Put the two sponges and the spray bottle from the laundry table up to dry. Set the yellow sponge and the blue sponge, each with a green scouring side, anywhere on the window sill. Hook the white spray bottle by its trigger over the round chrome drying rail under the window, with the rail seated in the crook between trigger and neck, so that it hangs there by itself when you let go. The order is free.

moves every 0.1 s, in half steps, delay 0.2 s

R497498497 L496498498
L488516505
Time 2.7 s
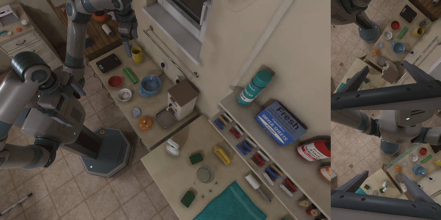C566 R408666325500600500515500599128e355641274 L453686427500600500515500599128e384657460

L475542518500502500497
R496500498 L461574534500504500500
L446598548500506500496
L440614556500506500500
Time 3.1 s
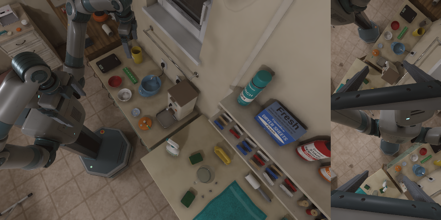C566 R408666325500600500515500599128e355641274 L451691429500600500515500599125e382659465

L436620557500506500500
L436624557500506500500
L436624554500508500497
L436624554500508500500
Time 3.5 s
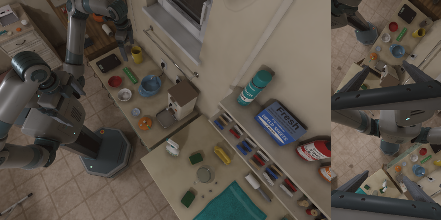C566 R408666326500600500515500599128e355641274 L442708438500600500518500598123e375667478

L436622554499508501500e470618597
L437622556499506501500e464616588
L436622557500506500497e452606575
L437620556501506501500e437590561
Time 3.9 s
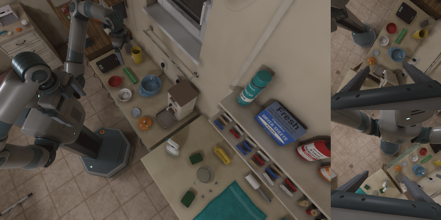C566 R408666325500600500515500599128e355641274 L431731448500600500523500597120e367688499

L437618553501506501500e441600557
L443608548501506501500e461622555
L450594541501506501500e473622547
L461580534501506501500e468590533
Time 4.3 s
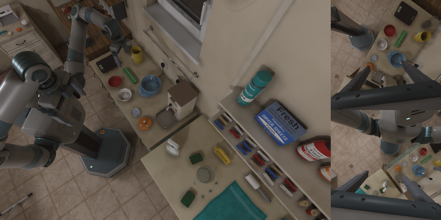C566 R408666325500600500515500599128e355641274 L422748457500600500525500597117e359700507

L464572531501506501496e446540515
L461580531501506501500e415490500
L453592535503506500500e401472491
L455608528501508499497e413480491
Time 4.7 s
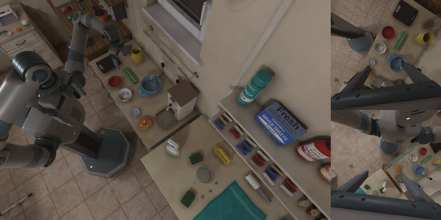C566 R409666326500600500515500599128e355641274 L417762463500600499528501596113e353716513

L466622510500508500500
L492616477500510500500
L525592436500510500500
L546558411500510500495
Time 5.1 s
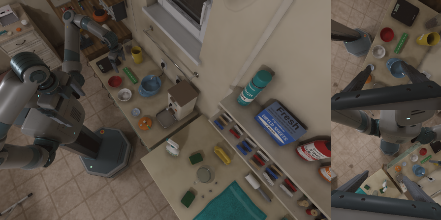C566 R407666325500600500515500599128e355641274 L410782466500600500533500594110e340714512

L551526408
L545506420500506500500
L539498431
L539494431499504499500
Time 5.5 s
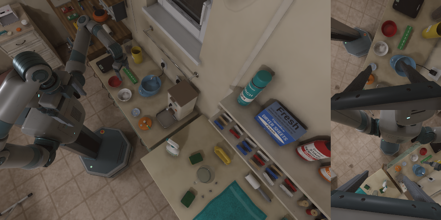C566 R409666325500600500515500599128e355641274 L418789453499600500537500593105e362731515

L544492427499504499500e663648443
L551488420500504500500e658600435
L557486411503506500497e651544427
L563482403503506500500e643508424
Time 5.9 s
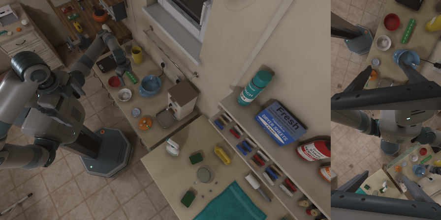C566 R408666325500600500515500599128e355641274 L424789443500600499539501592105e381751511

L566482395501506499500e631492424
L570482388499506499500e626484415
L575482381499506499497e621468409
L579482377499506499500e612448406
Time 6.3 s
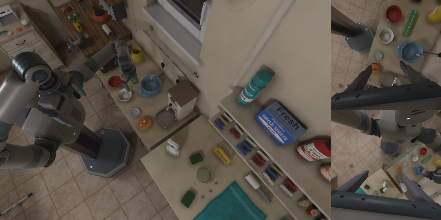C566 R408666325500600500515500599128e355641274 L435787428499600500542500591102e405757500

L581480373499506499500e604432403
Re504502502 L582482371500508497500e591422404
L582482371499508499497e581412402
L581482373499508499500e571408401
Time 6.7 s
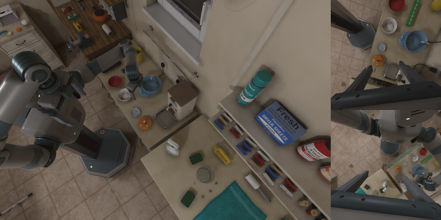C566 R408666325500600500515500599128e355641274 L449784408499600500545500589099e424750485

L582480374497506497500e565410393
L582480374499506496500e560428389
L584480373497506497496
L584482373497506497500
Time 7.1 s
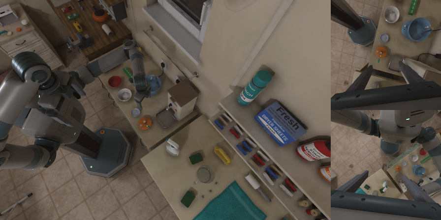C566 R408666325500600500515500599128e354641274 L462782388499600501549500587096e437736468

L582484371499506499500
L582484371499508499500
L582484371499508499497
L582482371497508497500
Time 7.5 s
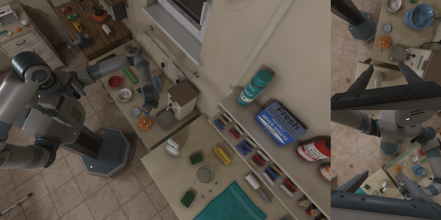C566 R408666325500600500515500599128e354641274 L476779368499600501551500586092e447729448

L581482373497506497500
L581482373497506497500
L581484375497506497497e504482337
L578486381499506496500
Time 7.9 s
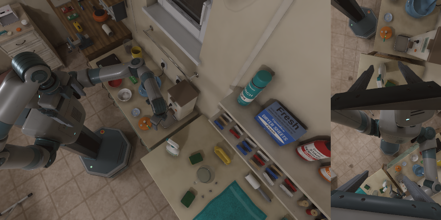C566 R408666325500600500515500599128e354641274 L490776348499600501555500584089e453727425

L572488389499506496500
L561488405499506496500
L551490423
L534494449499504499500
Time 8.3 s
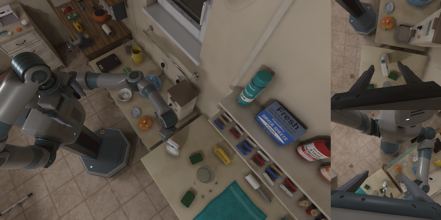C566 R408666325500600500515500599128e354641274 L503774329499600501558500582086e453724398

hold
L506500492
hold
hold
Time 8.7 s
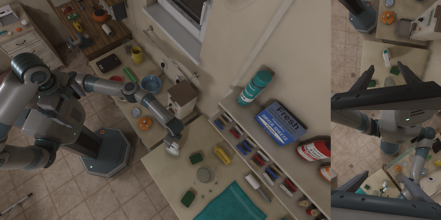C566 R408666324500600500515500599128e354641274 L509773321499600501559500581086e449722379

L497500503499500499500
hold
hold
hold
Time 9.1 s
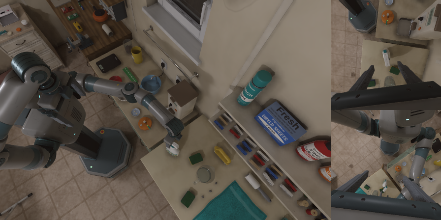C566 R408666325500600500515500599128e354641274 L509773321500600500559500581086e448722378

L499524501500498500492
L500550503500498500486
L503572503500496500500
L504578504500496500493
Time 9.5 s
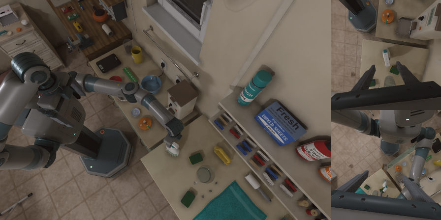C566 R408666325500600500515500599128e354641274 L509774320500600500559500581072e449723379

L504582504500496500500
L504580504500496500495e505544506
L503576503499496499500
L501564504499496499500
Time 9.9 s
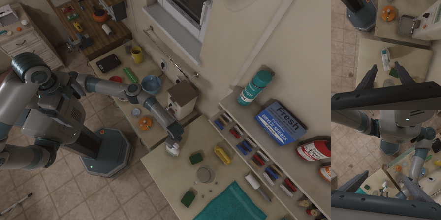C566 R408666325500600500515500599128e354641274 L510789321500600500557500582060e451732381

L500544503
L499522501
hold
L496500501500500500460
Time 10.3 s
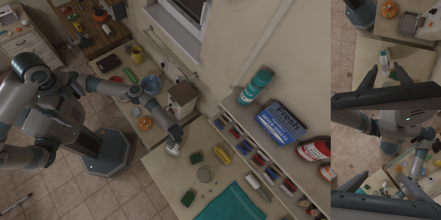C566 R408666325500600500515500599128e354640274 L511798321500600500555500583060e452737383

L496498501500500500460
L496498501500500500460
L497498503500500500477
hold
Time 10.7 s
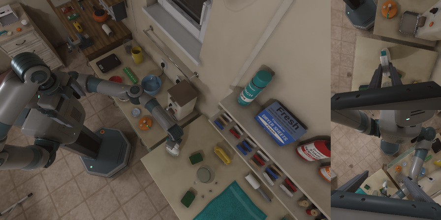C566 R408666325500600500515500599128e354640274 L511798321500600500555500583024e452737383

hold
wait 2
L496496504
L494496505
hold
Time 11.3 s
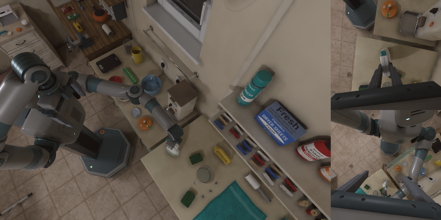C566 R408666325500600500515500599128e354640274 L511798321500600500555500583024e452737383

hold
hold
L494462505501504501500
L491428511501510501500
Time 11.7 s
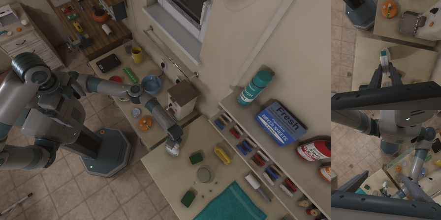C566 R408666325500600500515500599128e354640274 L511798321500600499555500583024e452737384

L482390525501518501500
L469376543499526499500e505436553
L452380572499534499500e511440597
L441396596499542499500e511452626
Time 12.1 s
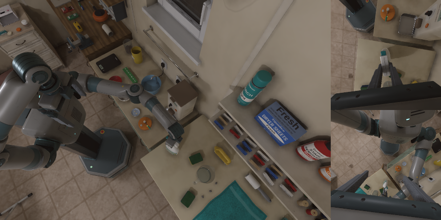C566 R409666324500600500515500599128e354640274 L510788323499600501560500580024e452730387

L434414611500546500500e506462639
L431428619500548500500e498462647
L429436621500550500500e489458644
L431438619500552500500e478446638
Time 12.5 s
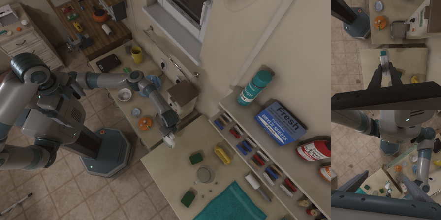C566 R408666325500600500515500599128e354641274 L502774335500600500575500567024e453724403

L431440619500552500500e468444633
L434442619500552500500e463450627
L435444621500552500500e455450624
L439446622500552500500e452460619
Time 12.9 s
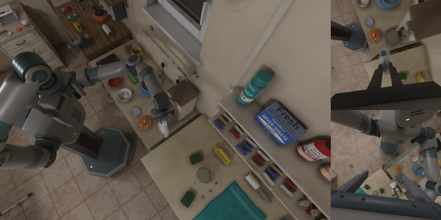C566 R408666325500600500515500599128e354641274 L492765354500600500590500543024e450717426

L443446624500552500500e449470616
L448448626500552500500e442470614
L452450627500552500500e440474608
L454454630500552500500e433476607
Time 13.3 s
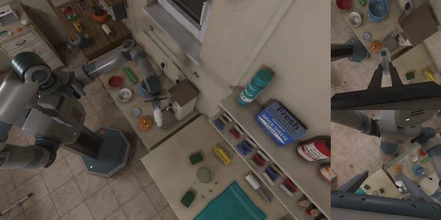C566 R408666325500600500515500599128e354641274 L482757374500600500599500515024e443710446

L461458632500552500500e430482604
L467460635500552500500e426484599
L477464636500552500500e426488591
L485470637500552500500e431502584
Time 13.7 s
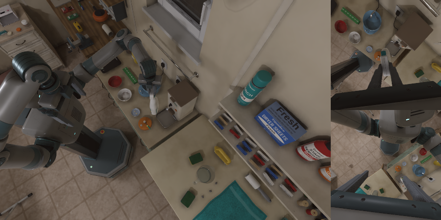C566 R408666325500600500515500599128e354641274 L475751395500600500599500486024e432706464

L497478637500552500500e434504576
L507484636500550500500e441510566
L519492635499550499500e451516556
L531500633499550499500e459516547
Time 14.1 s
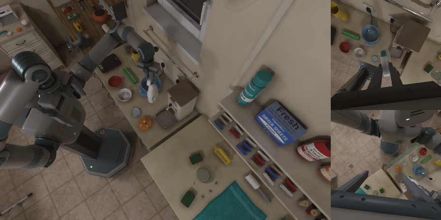C566 R408666325500600500515500599128e354641274 L473746420500600500589500455024e418706481

L544510626500552500500e475520532
L554516617500550500500e489520518
L555518597501542499500e500520508
L547516574501532499500e504514502
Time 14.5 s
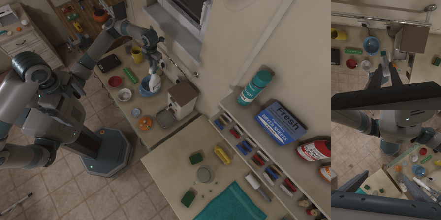C566 R408666326500600500515500599128e354641274 L478748442500600499573500432024e412709488

L530508543501520499500
L513500520
L504494504500504500500
L499492499
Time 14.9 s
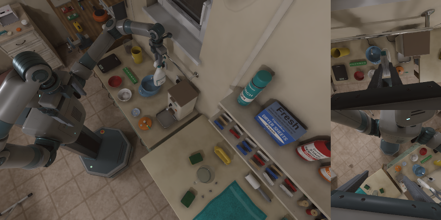C566 R409666325500600500515500599128e354641274 L485751454500600500561500421024e412710489

hold
hold
L515492508
L533490521
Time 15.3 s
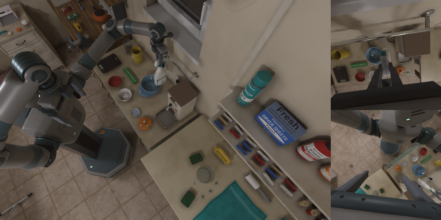C566 R408666325500600500515500599128e354641274 L486751454500600499559500419024e413711488

L549488529
L553488533
L551488532
L548490531
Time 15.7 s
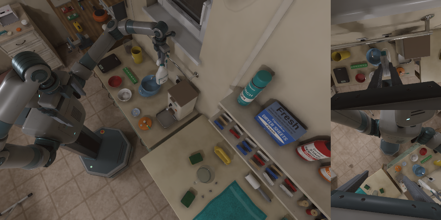C566 R408666325500600500515500599128e354641274 L490751457499600499559500419024e415710486

L539494527
L532498522
L525504518
L521508516
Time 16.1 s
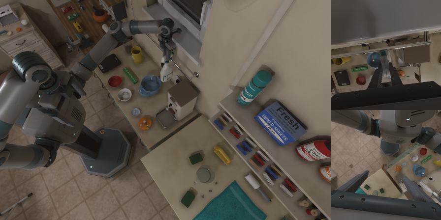C566 R408666325500600500515500599128e354641274 L499751463499600499559500419024e420710481

L515512510501500499500
L508514506502500496500e504506499
L503518500503500494500e496508507
L496520498504500493500e491508514
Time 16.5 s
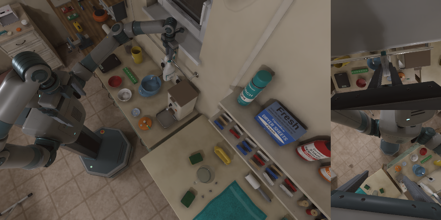C566 R408666325500600500515500599128e354641274 L503753466500600499559500419024e423711479

L493520498506500495500e490510512
L494520497507500493500
L496520496507500490500
L496520496509500489500
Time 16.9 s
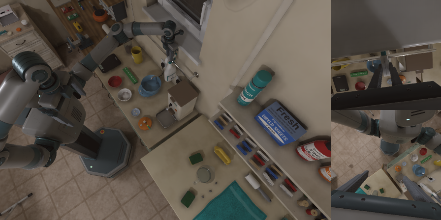C566 R408666325500600500515500599128e354641274 L504758467504600502559500419024e420713482

L496520498508498488500
L497518500509500489500
L496510498506500492500
hold
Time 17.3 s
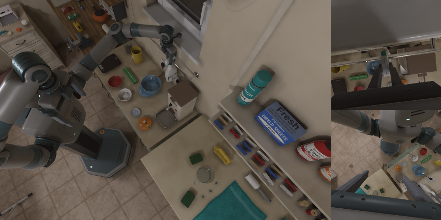C566 R408666325500600500515500599128e354641274 L504762466509599506559500420024e418714485

hold
hold
hold
L499504499500500500540
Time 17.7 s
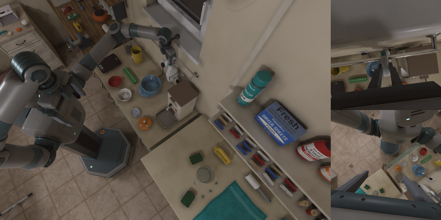C566 R408666325500600500515500599128e354641274 L504764466512599509559500420024e417715487

L499504499500500500540
L499502499500500500530
hold
hold
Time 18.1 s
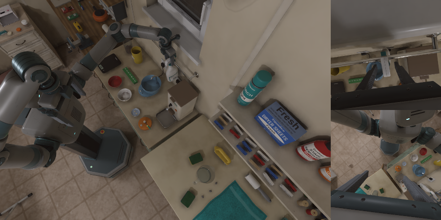C566 R408666325500600500515500599128e354641274 L504764466512599509559500420064e417716487

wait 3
L496498498
hold
R504512493501506501500e519506491 L485488490
R520538484503518506500e538514473 L466470475
R539568474504530510497e551522458 L442452453500500500505
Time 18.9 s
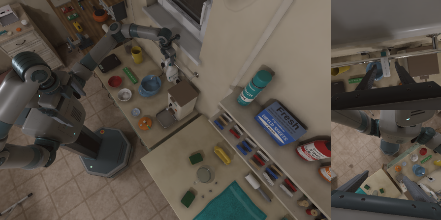C566 R408666325500600500515500599128e354641274 L504764466512599509559500420065e417716487

R554590466505538514500e567532446 L424440434
R561604465507544516496e570534446 L424444421501504499500
R565608467507546516500e565534450 L432460416503514497500
R566610468507548516500e567540449 L449480413506524492504
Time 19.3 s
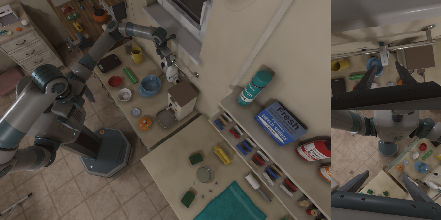C566 R416679321493600503534500594124e363645266 L494757458513599509559500419070e413713489

R568608470508548514500e571546444 L463496414506534489500
R569610471511548515497e567550446 L475510411508542485500
R569610471512548513500e558548451 L483520406506546483500
R569610471512548513500e561554448 L488526402506546483503
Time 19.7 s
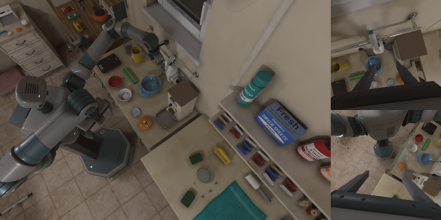C566 R428697317486598510557500582121e374652257 L488755444521597510545500411074e411712490

R570608473514548512500e564562443 L488530399505546482500
R572608474512548510497 L489530398504546480500
R574608477514548509500 L491532396502546482500
R576608479515548508500 L491530396501546480504e517506486
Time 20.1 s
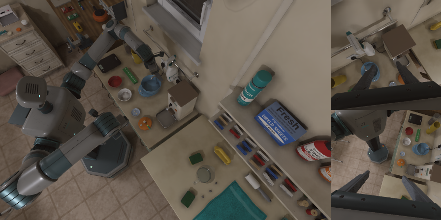C566 R440715313482596521577500564118e383661249 L487760428533594507521500402077e413713489

R576608479517548506500e551572447 L491530396499546482500
R577608480517550506496e549576447 L488530396498546480500
R577608480517550506500 L488530393496546481500
R578610482518548505500 L487530392495546480504
